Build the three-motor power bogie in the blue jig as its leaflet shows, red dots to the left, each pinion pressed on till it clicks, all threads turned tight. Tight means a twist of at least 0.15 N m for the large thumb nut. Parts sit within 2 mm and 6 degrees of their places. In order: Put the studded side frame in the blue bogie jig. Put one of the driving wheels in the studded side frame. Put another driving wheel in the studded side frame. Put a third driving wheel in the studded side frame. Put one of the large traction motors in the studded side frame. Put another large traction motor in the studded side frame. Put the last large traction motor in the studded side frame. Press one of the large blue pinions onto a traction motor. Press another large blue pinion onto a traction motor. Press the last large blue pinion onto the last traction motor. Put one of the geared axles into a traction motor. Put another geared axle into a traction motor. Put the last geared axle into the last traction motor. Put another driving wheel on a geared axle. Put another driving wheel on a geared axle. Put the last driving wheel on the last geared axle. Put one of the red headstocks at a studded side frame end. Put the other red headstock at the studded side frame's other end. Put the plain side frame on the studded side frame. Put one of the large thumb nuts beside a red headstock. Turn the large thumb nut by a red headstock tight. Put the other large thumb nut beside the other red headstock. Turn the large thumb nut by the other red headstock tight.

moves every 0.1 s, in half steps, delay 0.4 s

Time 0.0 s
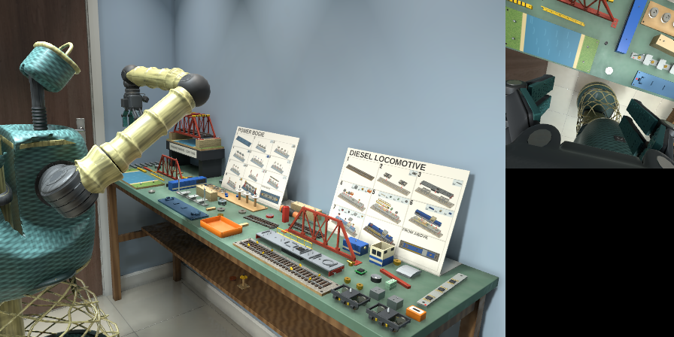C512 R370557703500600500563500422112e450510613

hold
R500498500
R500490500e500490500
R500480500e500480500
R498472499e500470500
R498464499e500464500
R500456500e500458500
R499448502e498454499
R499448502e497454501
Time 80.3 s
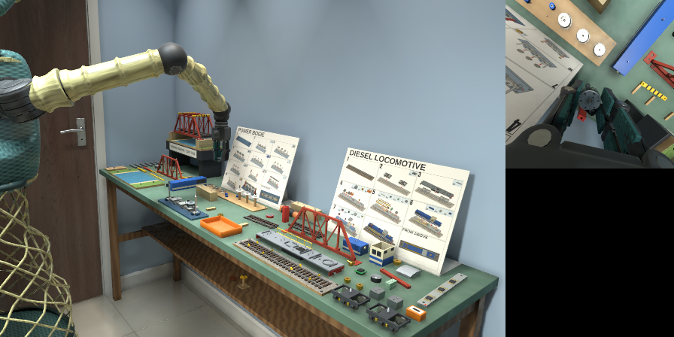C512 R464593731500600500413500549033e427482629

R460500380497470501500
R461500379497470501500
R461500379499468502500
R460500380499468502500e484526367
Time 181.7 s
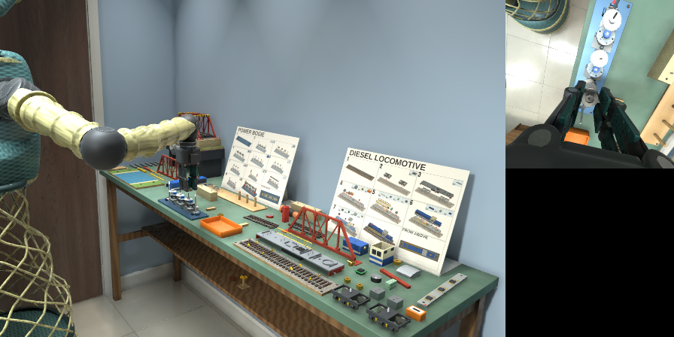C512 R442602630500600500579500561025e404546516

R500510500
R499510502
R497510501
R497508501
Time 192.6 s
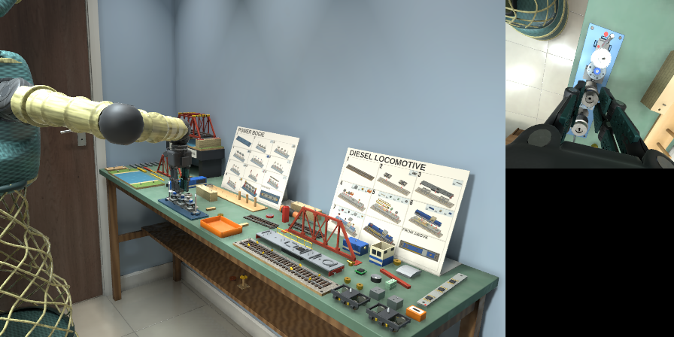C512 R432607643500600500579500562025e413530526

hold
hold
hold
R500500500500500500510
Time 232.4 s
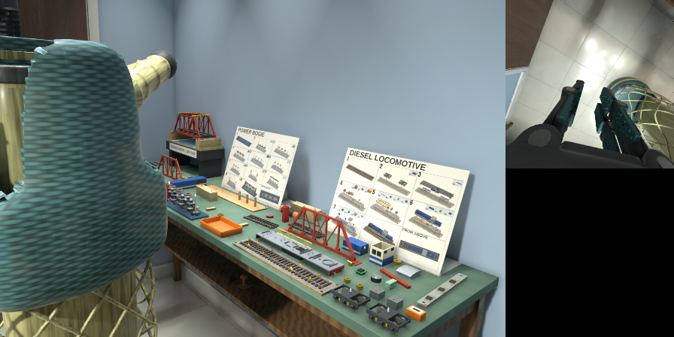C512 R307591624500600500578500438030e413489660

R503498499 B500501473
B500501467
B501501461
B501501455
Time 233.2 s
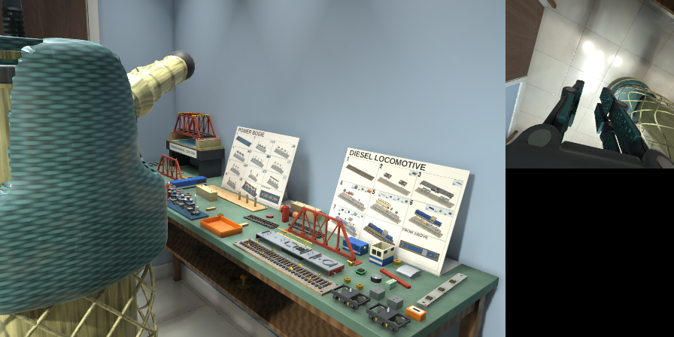C512 R326591632500600500570500428030e440489653

B501501430
R500500500 B500501426
B500501424
B501501422
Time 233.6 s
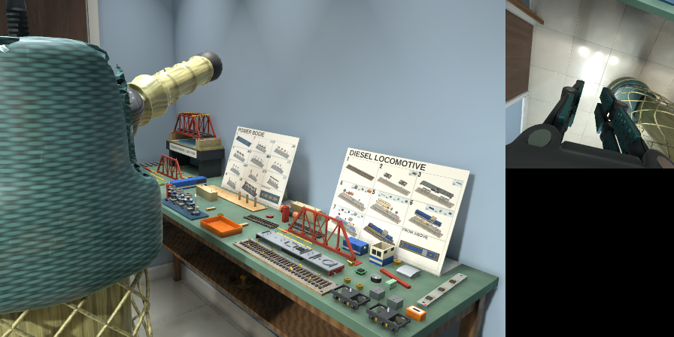C512 R354591639500600500556500417030e470489639

B501501419
R498500499 B501502417
B501502416
B501502416
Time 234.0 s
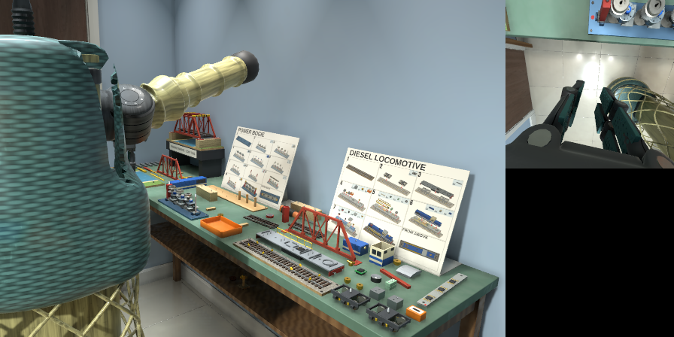C512 R390591640500600500536500407030e504489613

B501502417
B501502417
B501502419
B501502421
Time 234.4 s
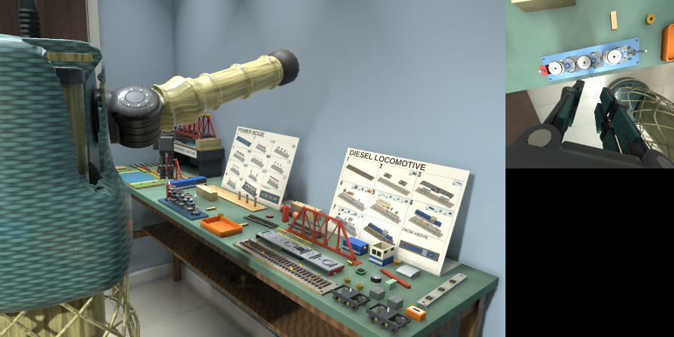C512 R435591630500600500508500400030e534489576

B501502423
B501502426
B501502430
B501502434
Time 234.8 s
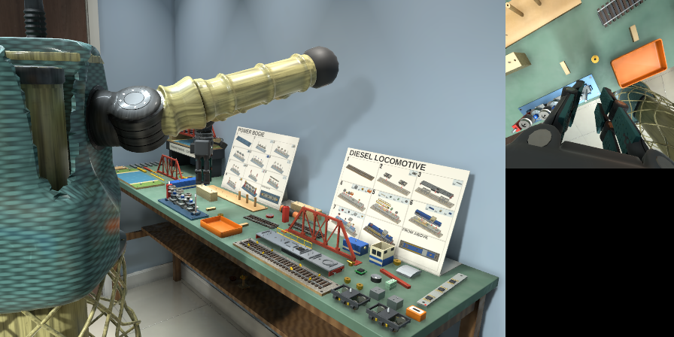C512 R466591614500600500487500401030e553489535

B501502438
B501502444
R497498501 B501502450
B501502455
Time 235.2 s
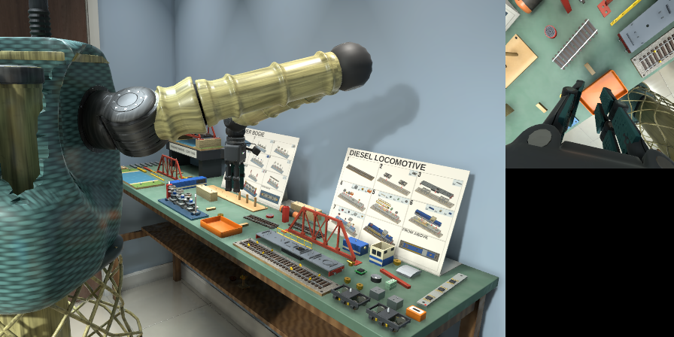C512 R494591591500600500465500406030e560489495

B502502461
R499500502 B502502468
R498500503 B502502473
B502502480
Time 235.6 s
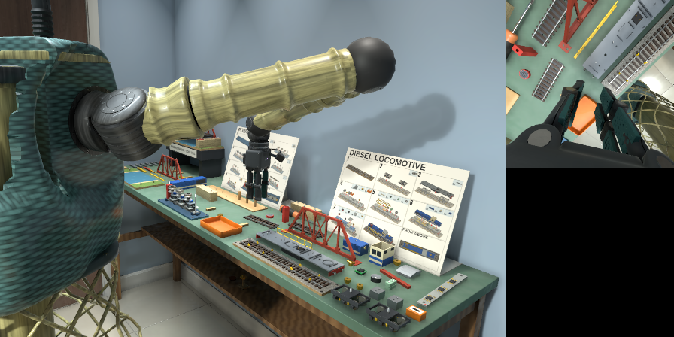C512 R510591569500600500450500414030e560489466

B502502486
R498500503
hold
hold
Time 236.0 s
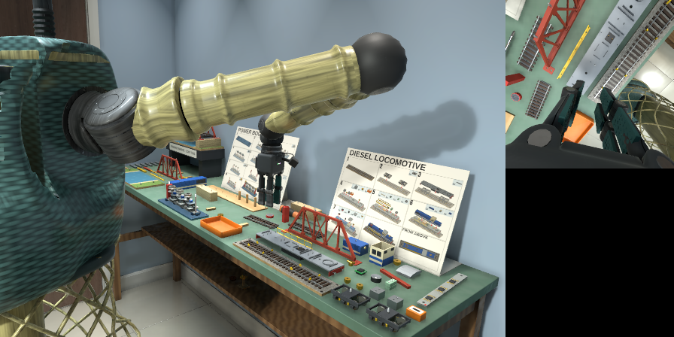C512 R518591556500600500442500419030e559489451

hold
hold
R493500517500502500521 B500500500
R485502538500504500500
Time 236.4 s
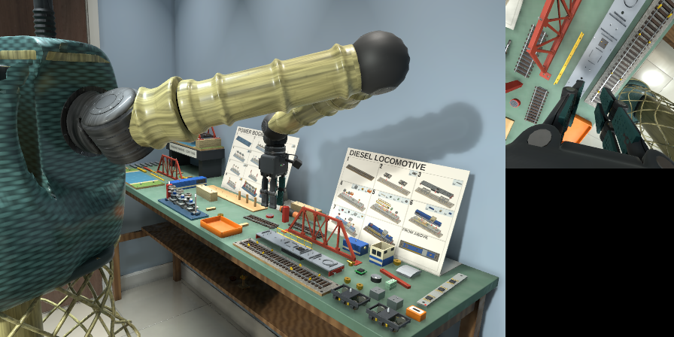C512 R519591555500600500441500420030e559489450

R475502568500508500500
R466504596500514500500
R461506612500518500500
R461506616500520500500
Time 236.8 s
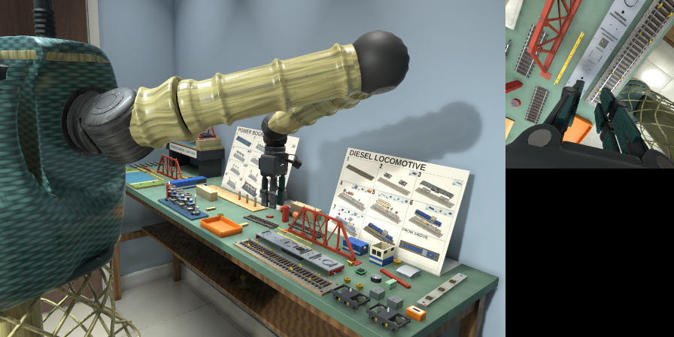C512 R518591557500600500440500420038e558487455

R483506615501520498500e479492617
R512504608503520499500e482506591
R553502588502520501500e492514553
R587502569503520499500
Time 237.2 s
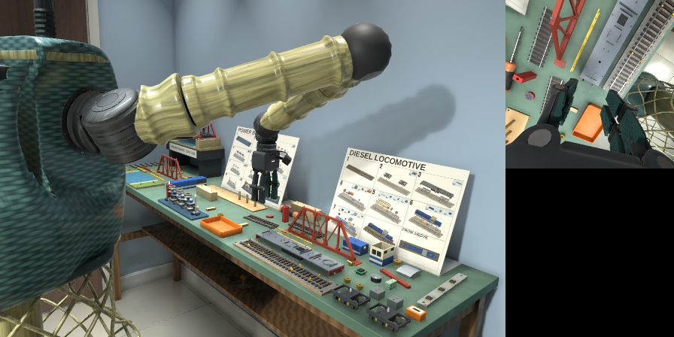C512 R511592578500600499431499427051e555481483

R606500549503518499500
R604504536503516499500
R577520523503510499500
R546540512501504498500
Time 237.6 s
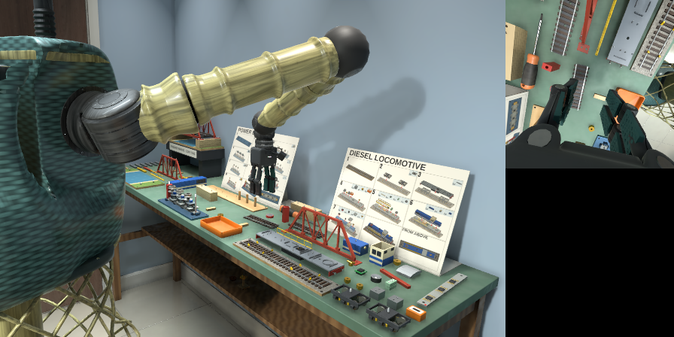C512 R520593601500600499420499440051e553483498

R522546506501502498500
R506540501
R501522498
hold
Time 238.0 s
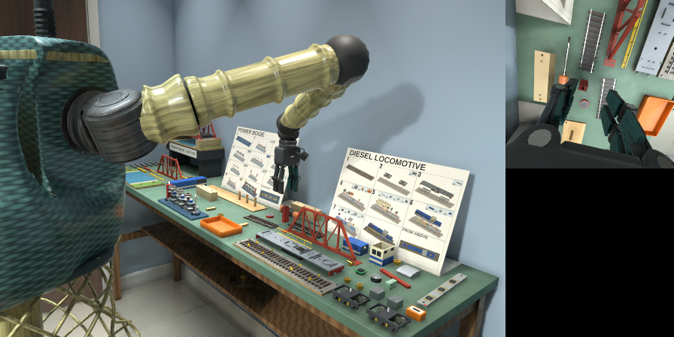C512 R536597607499600500416499446051e554488500

hold
hold
hold
R497510498500498500478
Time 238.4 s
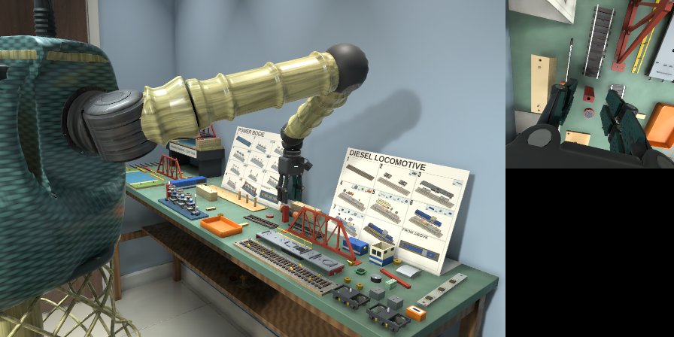C512 R537603607500600500415500447051e554491501

R495522497
R497532498
R499534502
R499528502
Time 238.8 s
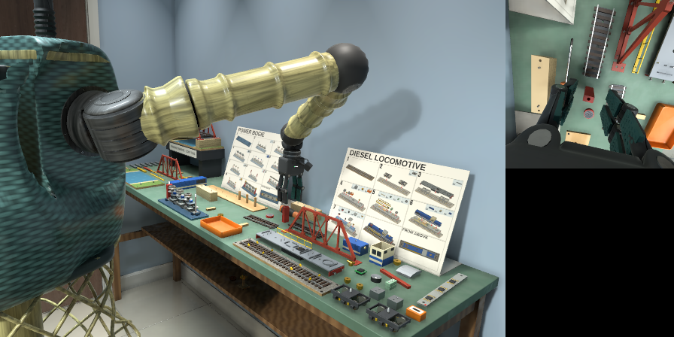C512 R537604607500600500416500446047e554491501

R498520499
R498510499
R498504499
hold
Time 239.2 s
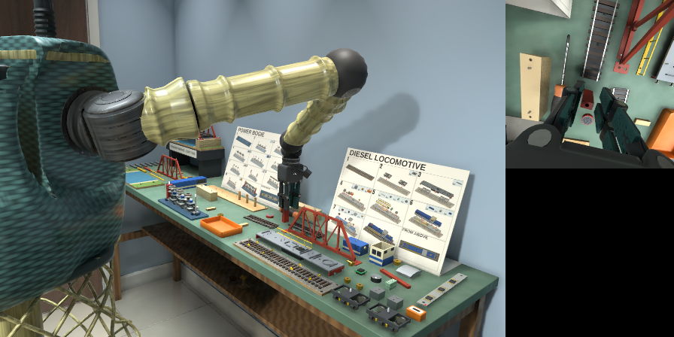C512 R537611607500600500416500446029e554494503

R500500500500500500485
hold
hold
hold
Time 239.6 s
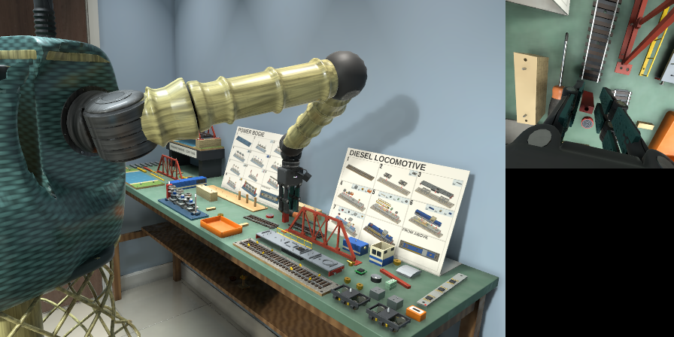C512 R537613607500600500416500446029e555495503

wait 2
R497482501500500500490
R497462501
R498430499
R498404499
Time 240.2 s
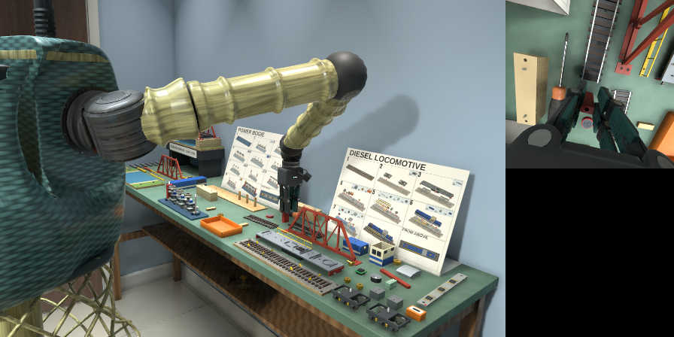C512 R537613607500600500416500446021e555495503

R497388501
R487390502
R465410505
R439436509498498499500
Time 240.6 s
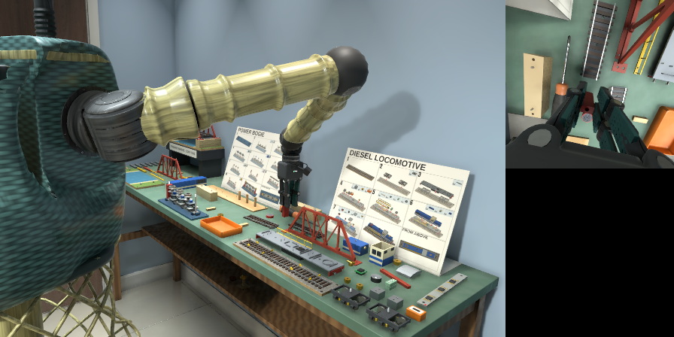C512 R537599607500600501416500446021e554488499

R411468511
R388490514500496500500
R379498514500496500500
R376498514499496502500
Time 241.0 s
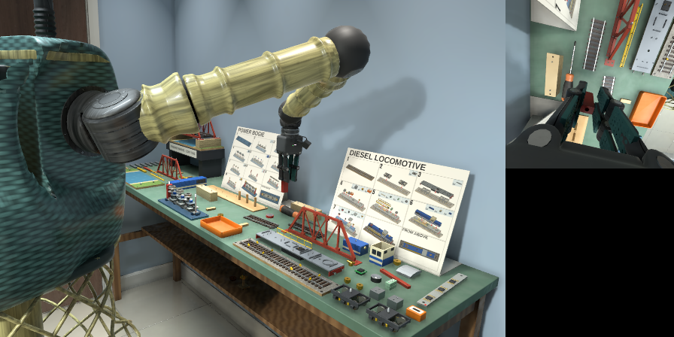C512 R532581607500600501416500446021e551478497

R379500514499496502500
R381502515499496502500
R378500515502496501500e464490562
R378498515502496501500
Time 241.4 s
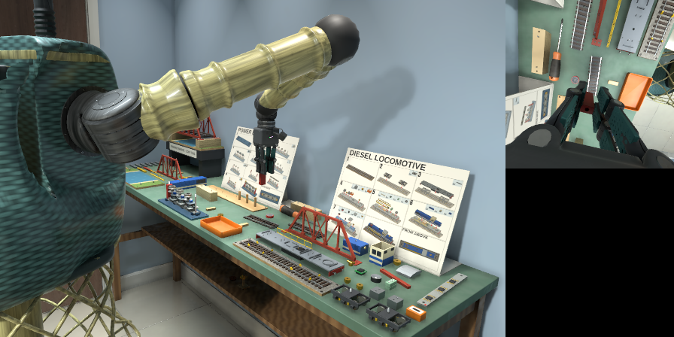C512 R508578610501600500417501444021e546473507

R379500514499496502500
R384500514499496502500
R399504511
R422508508
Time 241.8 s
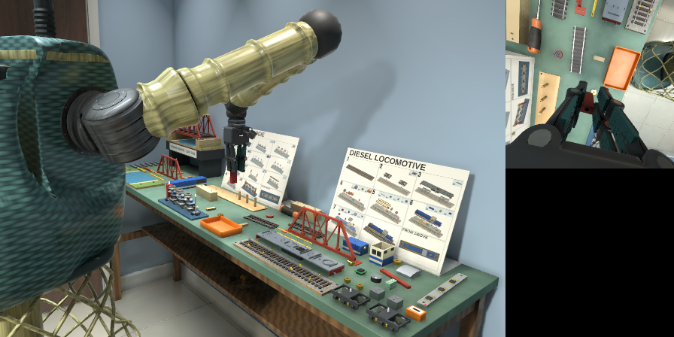C512 R481578613501600500419501441021e537469522

R454516504
R477524503
R492528502
R499530502
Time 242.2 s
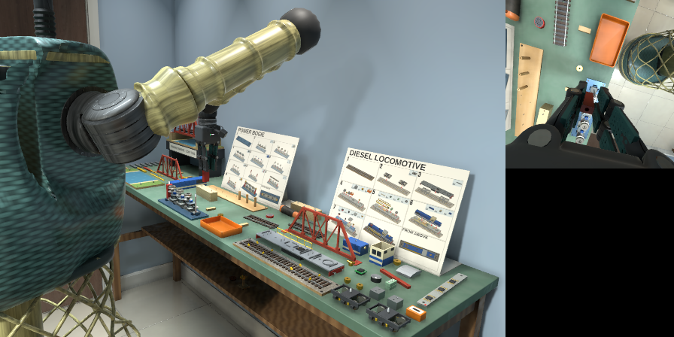C512 R457579616501600500421500439021e527467535

R500526500
R501522498
R501514498
hold
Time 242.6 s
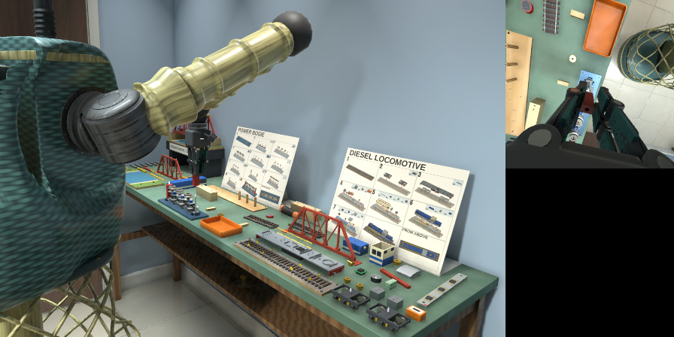C512 R452584617500600500421500439021e525470539

hold
hold
hold
R497500501500498500500
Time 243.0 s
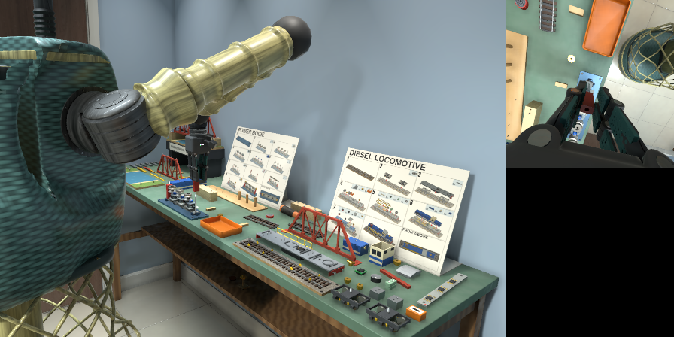C512 R453588616500600500421500439021e525471540

R497502501500496500500
R498506499
R498508499
R498508499
R500508500
R500506500
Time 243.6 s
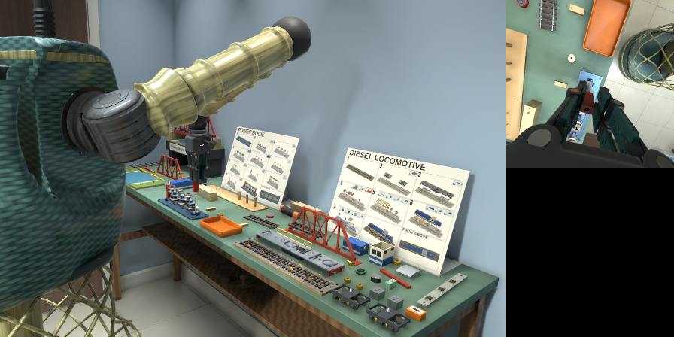C512 R452589616500600500422500438021e525472540

R500504500
R500506500
R500510500
R500510500
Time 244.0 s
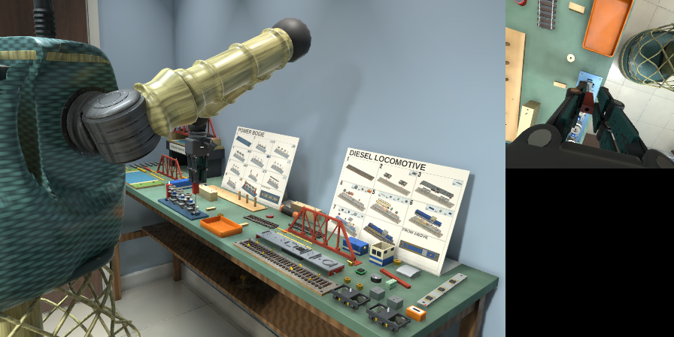C512 R452590616500600500422500438021e525473541

R500508500
R500506500
R499506502
R499506502
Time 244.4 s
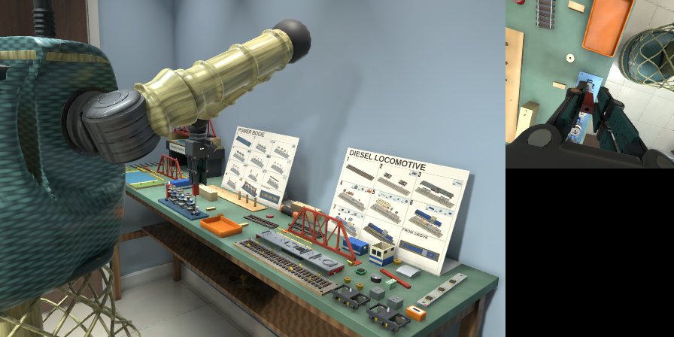C512 R452592616500600500422500438021e525473542

R500500500
hold
hold
hold
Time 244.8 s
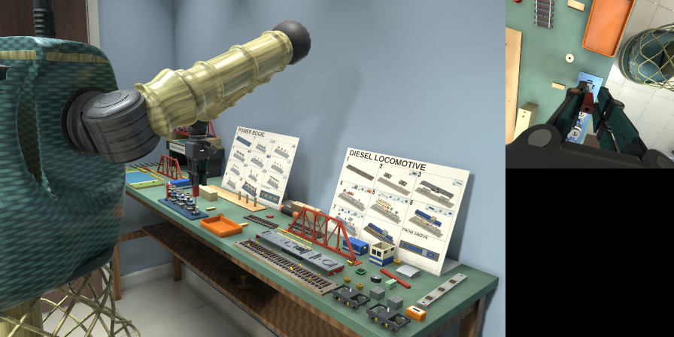C512 R452593616500600500422500438021e525474542

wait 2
R500502500
R501502503
hold
R499504502
R496504500
hold
R498504499
